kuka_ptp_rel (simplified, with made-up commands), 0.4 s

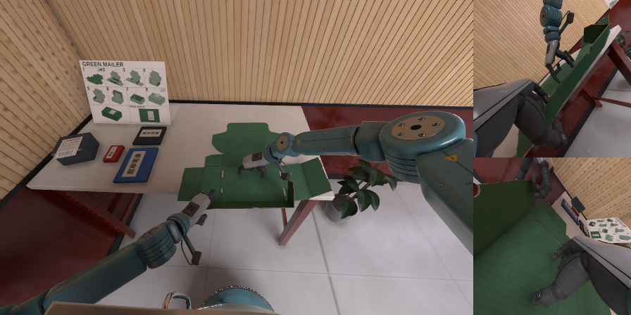R joints 91 13 -128 65 -35 22 107, 551 -35 797, 14 -1 -99, 12 99 1, 53, tips 15 -1 124, 15 92 126, 6 43 75. L joints 4 38 -46 123 -20 -44 51, 398 111 800, 38 -15 -91, -85 34 -41, 25, tips 16 -19 106, 16 -75 107, 6 -43 74. Torso joints 306. Base. Head 3 49. Camera 143 3 1359, 66 3 -75, 5 -100 0

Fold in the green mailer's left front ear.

R: PTP_REL {A1 -0.01, A2 0.10, A3 0.04, A4 0.08, A5 -0.01, A6 -0.02, A7 -0.06}
R: GRIP(34.7)
R: SET_thumb({thumb_x -0.7, thumb_y 10.3, thumb_z 0.2})
R: SET_index({index_x 0.0, index_y -15.5, index_z 0.7})
R: SET_middle({middle_x 0.0, middle_y 0.0, middle_z -5.7})
L: PTP_REL {A1 0.24, A2 0.22, A3 0.12, A4 -0.19, A5 0.37, A6 0.21, A7 -0.01}
